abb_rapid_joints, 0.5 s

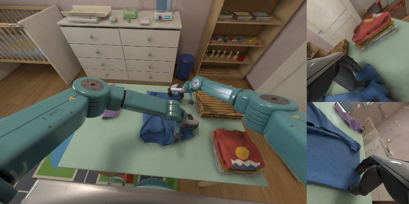R joints 73 14 -95 42 109 -29 -55, 637 -91 802, 19 -4 -98, 46 89 6, 45, tips 15 17 124, 21 77 126, 4 77 126. L joints 77 -2 -111 75 58 -30 25, 416 -147 804, 0 -1 -100, -34 94 -1, 34, tips 15 -22 125, 21 -71 126, 4 -71 125. Torso joints 329. Base. Camera 136 6 1378, 61 5 -79, 9 -100 0
T_ROB_R: MoveAbsJ [72.8,14.4,-95.2,42.4,108.7,-28.6,-54.7], vmax, fine, tool0;
T_ROB_R: g_MoveTo 45.3;
T_ROB_R: Set_thumb [14.9,16.6,124.2];
T_ROB_R: Set_index [21.3,77.0,125.6];
T_ROB_R: Set_middle [3.9,76.7,125.6];
T_ROB_L: MoveAbsJ [76.7,-1.6,-111.3,75.2,58.2,-30.1,25.5], vmax, fine, tool0;
T_ROB_L: g_MoveTo 34.1;
T_ROB_L: Set_thumb [14.7,-22.2,124.6];
T_ROB_L: Set_index [21.1,-71.4,125.5];
T_ROB_L: Set_middle [4.0,-71.2,125.4];
Set_torso [329.3];
Set_base [0.0,0.0,0.0];

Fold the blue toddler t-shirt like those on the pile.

T_ROB_R: MoveAbsJ [71.3,12.9,-93.3,39.0,109.7,-29.1,-58.2], vmax, fine, tool0;
T_ROB_R: g_MoveTo 45.4;
T_ROB_R: Set_thumb [15.0,16.3,124.2];
T_ROB_R: Set_index [21.3,76.3,125.6];
T_ROB_L: MoveAbsJ [75.0,-1.9,-111.2,73.2,58.1,-28.9,23.9], vmax, fine, tool0;
T_ROB_L: g_MoveTo 34.0;
T_ROB_L: Set_thumb [14.7,-22.3,124.6];
T_ROB_L: Set_index [21.2,-71.3,125.5];
T_ROB_L: Set_middle [4.0,-72.1,125.4];
Set_base [-0.2,0.1,0.0];
